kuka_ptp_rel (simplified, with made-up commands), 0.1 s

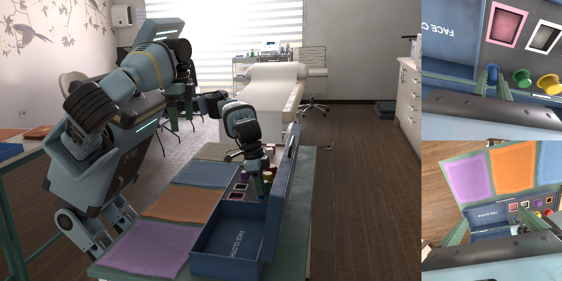R joints 158 42 -89 108 -53 106 -108, 390 -186 367, 0 0 -100, 0 100 0, 110. L joints 125 -7 -101 56 -88 79 -117, 603 -72 100, 18 0 -98, 0 100 0, 20. Torso joints 376. Base. Camera 796 -1159 654, -30 90 -32, 95 29 -7

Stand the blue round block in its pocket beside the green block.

L: PTP_REL {A1 -0.20, A2 -0.02, A3 -0.11, A4 -0.02, A5 -0.12, A6 -0.18, A7 0.03}
L: GRIP(14.1)
